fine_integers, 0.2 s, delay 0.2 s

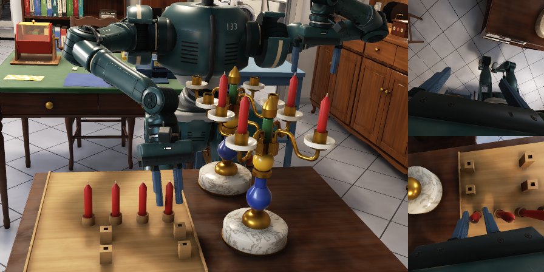R 655 -175 58, 42 8 -91, 17 -99 -1, 31. L 260 282 253, 0 0 -100, 0 -100 0, 110. Base. Camera 1520 -290 543, -91 19 -36, 18 98 7
65484,-17535,5818,-30127,-2573,-6703,3081,25961,28214,25251,31412,13,4,11000,0,0,0

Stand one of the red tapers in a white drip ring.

65440,-17498,5815,-30130,-2565,-6709,0,25942,28212,25224,31411,14,1,11000,16,-5,0
